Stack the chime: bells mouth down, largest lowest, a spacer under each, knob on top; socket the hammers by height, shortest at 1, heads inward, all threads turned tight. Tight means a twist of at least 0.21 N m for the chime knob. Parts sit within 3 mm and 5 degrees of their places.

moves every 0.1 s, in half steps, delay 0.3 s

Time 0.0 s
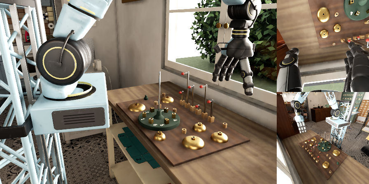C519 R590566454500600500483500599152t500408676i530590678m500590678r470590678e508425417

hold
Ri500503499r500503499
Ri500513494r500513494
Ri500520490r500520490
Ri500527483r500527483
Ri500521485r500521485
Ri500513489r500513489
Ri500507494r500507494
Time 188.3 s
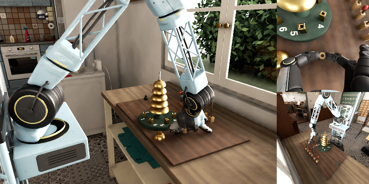C519 R548627469498581558598489518013t500479657i530615665m500515659r470609669e496468417

R477406519500498503500i500492505
R472402531500500503500i500492505r500503498
R469398537500500503500
R469398539
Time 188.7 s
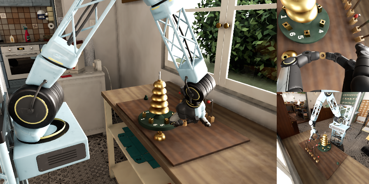C519 R546613468497581558598491519013t500479657i530605671m500516659r470605672e483459417

R469398539
R468398541500500503500
R465396541
R468400541
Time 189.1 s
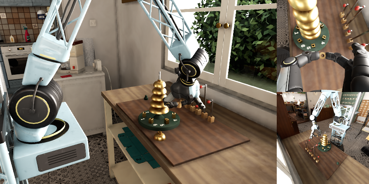C519 R539593475496581558598492518013t500479657i530599675m500516659r470605673e465449418

R468404541500498503500
R473418535
R480440525
R489464515
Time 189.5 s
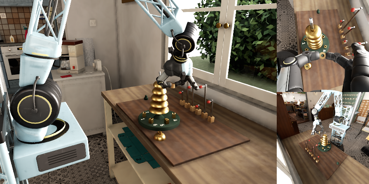C519 R533572484495582558598493518013t500479657i530598675m500516659r470605673e448443417

R493482507
R499492504
R499496501
hold
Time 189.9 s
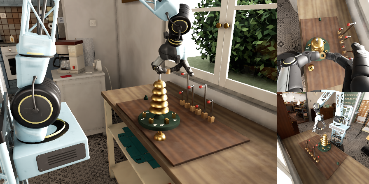C519 R529561488494582557598494519013t500479657i530598675m500515659r470605673e441442416

hold
R500498500
hold
hold
hold
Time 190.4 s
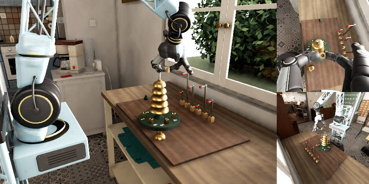C519 R529561489494582558598494519013t500479657i530598675m500515659r470605673e441442416

R496500507
R491500516
R481500529
R475500539
R472502545
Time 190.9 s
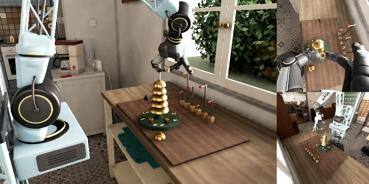C519 R528560489494581558598494519013t500479657i530598675m500516659r470605672e441442416

R472504545
R480506533
R488510522
R496512510
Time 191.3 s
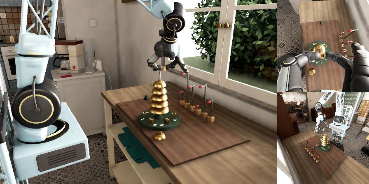C519 R524560496494582557598494519013t500479657i530598675m500515659r470605672e440442417

R499514504
R499510501
hold
R500504500
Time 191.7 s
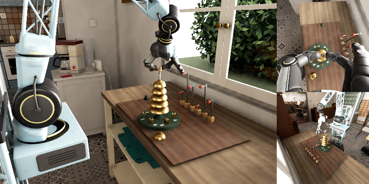C519 R521563501494582557598494519013t500479657i530598675m500515659r470605672e440442418

hold
hold
hold
hold
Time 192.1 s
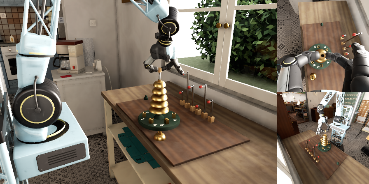C519 R521564502494582558598494519013t500479657i530598675m500515659r470605672e441442418

R499504499
R499510499
R500522500
R500532500499500501500
R500536500
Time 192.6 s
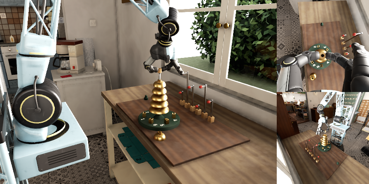C519 R521565501494582558598494519013t500479657i530598675m500516659r470605672e441442418

R500530500
R500520500
R500512500
R500508500
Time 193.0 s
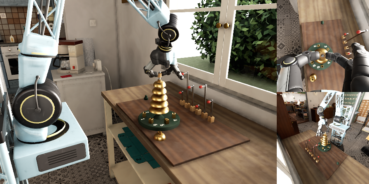C519 R521571501493582557598495519013t500479657i530598675m500516659r470605672e445443420

hold
hold
hold
hold
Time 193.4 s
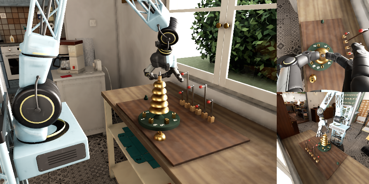C519 R521573501493582557598495519013t500479657i530598675m500515659r470605672e446443420

Rt500504498m500493497r500502499
R500500497t500500501m500499500r500501500
Rt500499500m500501500
hold
Rt500499499m500500499
Rt500499500i500502499m500501500r500501499
Rt500494501i500503498m500505500r500503498
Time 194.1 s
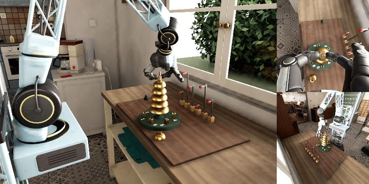C519 R521573501493582557598495519016t500478658i530598675m500517660r470605672e446443420

Rt500491502i500514492m500510500r500512492
Rt500494500i500519488m500508500r500510493
Rt500498500i500517488m500504500r500514489
Ri500510492r500509493
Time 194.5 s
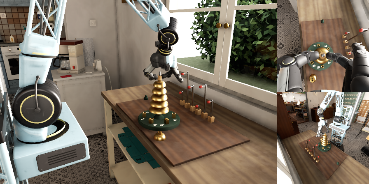C519 R521573501493582557598495519022t500475658i530601674m500520660r470604673e446443420

R501498499t500505500i500509492m500496500r500514488
R500494497t500504500m500498500r500511490
R502488486t500506499i500502498m500495498r500507494
R504482469t500502500i500504496m500498500r500507494
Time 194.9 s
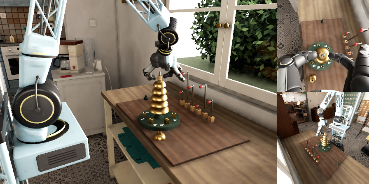C519 R521573501493582557598495519031t500471658i530619662m500526660r470614666e446443420

R508492450497500500500t500500499i500503497m500497499r500506495
R506512435493498502500t500503498i500501499m500492497r500502498
R504538428487498502500t500499500i500505496m500500501r500503497
R500560426485496502500t500502500i500503497m500497500r500500499
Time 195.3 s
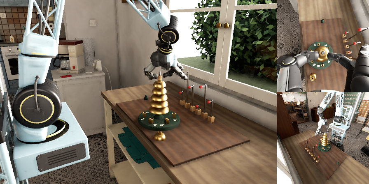C519 R522571497494582557598495519023t500476658i530620661m500522659r470620661e444443418

R496576428482496499500t500499501i500505496m500504502r500503497
R493586431480494498500i500505496
R493590431479494497500r500502499
R493592434479494497500i500503497
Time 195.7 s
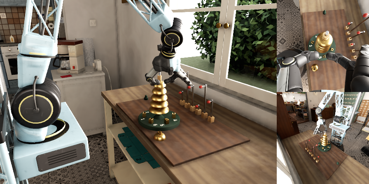C519 R522579483492586550598497521018t500477657i530620661m500519659r470623658e447443418

R495594435479496497500
R493594437479496497500
R495582444481496497500e548520525
R495564458486496498500
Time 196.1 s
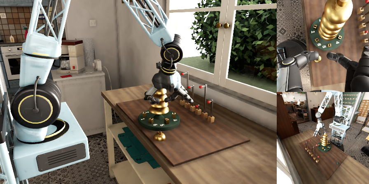C519 R521598469492592538597498525022t500476658i530624657m500522660r470625656e457446420

R498542473489496498500
R498524485
R497512492
hold
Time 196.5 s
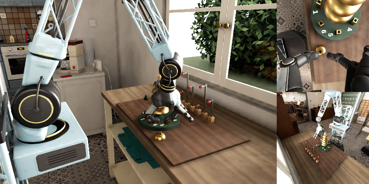C519 R520613458492596527596500528022t500476658i530625657m500522660r470625657e465450424

hold
hold
R500500500
hold
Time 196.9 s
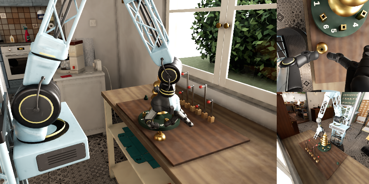C519 R519616456493596525596500529022t500476658i530625657m500522660r470625657e466450424

hold
R499508501
R497518506
R495528509
R495532509
R496526507
R499516504
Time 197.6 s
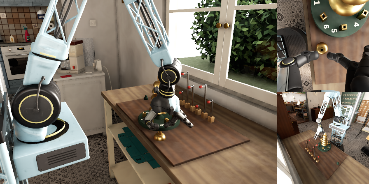C519 R519618457492596525596500529022t500476658i530625657m500522660r470625657e469452425

R499508501
hold
R500502500
hold
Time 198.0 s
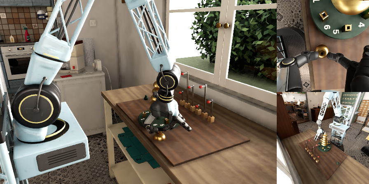C519 R518623458493596525596500529022t500476658i530625657m500522660r470625657e472453426

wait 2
R500500500t500504500m500497500
R500502500t500505500m500496500
Rm500495500
Rt500504500m500496500
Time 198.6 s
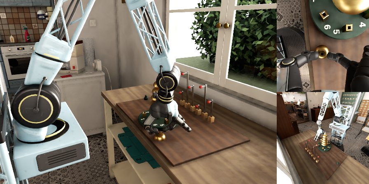C519 R518623458493596525596500529022t500476658i530625657m500522660r470625657e472454426

R500500500t500498500m500495500
Rm500496500
Rm500495500
Rt500501500m500499500
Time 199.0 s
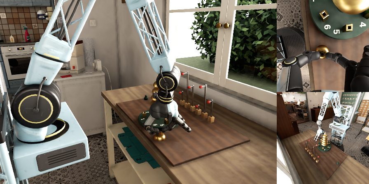C519 R518623458493596525596500529012t500481658i530625657m500516660r470625657e473454426

Rt500504499i500497503m500496498r500498502
Rt500507497i500493506m500492495r500494505
Rt500510496i500493506m500487493r500491508
Ri500492506r500492506
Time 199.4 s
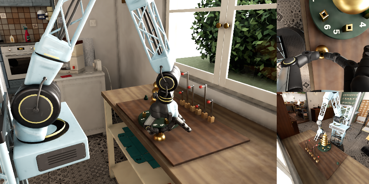C519 R518623459493596525596500529010t500479658i530625657m500513660r470625657e473454426

Ri500492506r500492506
Ri500492506m500486492r500492506
Ri500492505r500492505
R500500500i500492505r500492505
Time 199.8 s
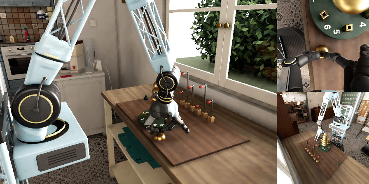C519 R518623458493596525596500529009t500481658i530616664m500513660r470615665e473454426

R500498500i500492505
R500496500i500492504r500494504
R500494500
R500492500
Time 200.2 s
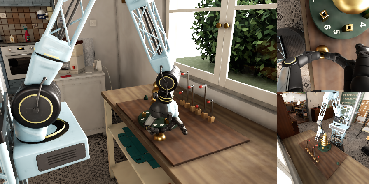C519 R518623458493596525596500529009t500481658i530606671m500513660r470606671e473454426

R500492500i500495502r500500499
R500490500
R500490500r500500499
R500490500r500496502
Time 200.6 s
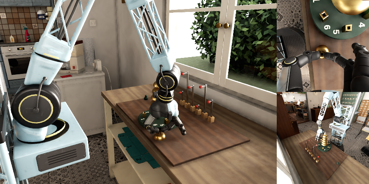C519 R518622458493596525596500529009t500480659i530599674m500513660r470601674e471453425

Rr500494503
hold
hold
R501494499
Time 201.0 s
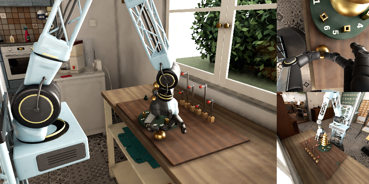C519 R518620459493596525596500529009t500481659i530595676m500513660r470599674e470452425

R503484497
R507466498
R512448505
R522430518499502501500
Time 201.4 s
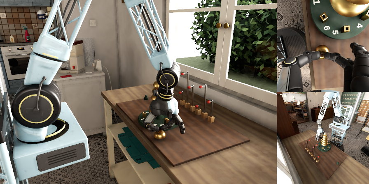C519 R518620458493596525596500529009t500481659i530595676m500513660r470596676e469452425

R530418530499504501500
R536412541499504501500
R537408548500504500500
R536406552500504500500
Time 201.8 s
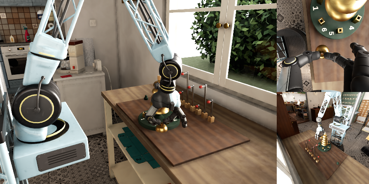C519 R522608460492597525596500528009t500481659i530595676m500513660r470596676e460448424

R532408557500504500500
R531408561500504500500
R529408563500504500500
R528408564500504500500
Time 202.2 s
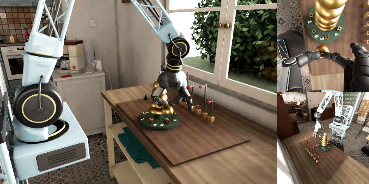C519 R529590470493597525597501525009t500481659i530595676m500513660r470596676e452445424

R525410564500504500500
R516416569501504501500
R503424571501504501500
R491438565501504501500
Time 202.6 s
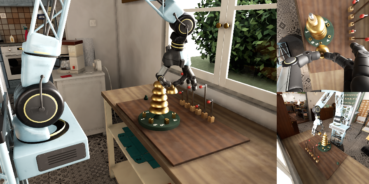C519 R535571483494597524598501522009t500481659i530595676m500513660r470596676e448444426

R487454556
R487474537
R494486521
R498494509
